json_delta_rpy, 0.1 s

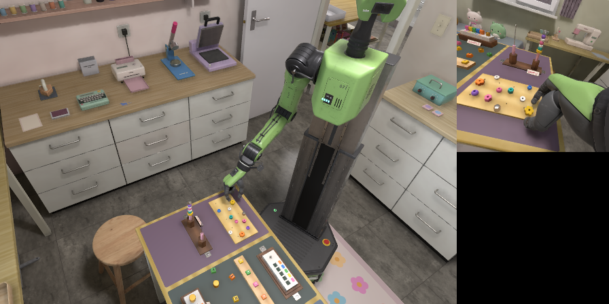R 376 -220 822, 15 27 -95, 86 -50 -1, 20, tips 15 22 124, 15 71 125, 6 43 74, -10 40 66. Base. Camera 1085 235 1925, -58 -42 -70, -62 79 5

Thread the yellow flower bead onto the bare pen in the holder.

{"arm": {"position": {"x": 1.6, "y": -0.7, "z": -0.8}}}
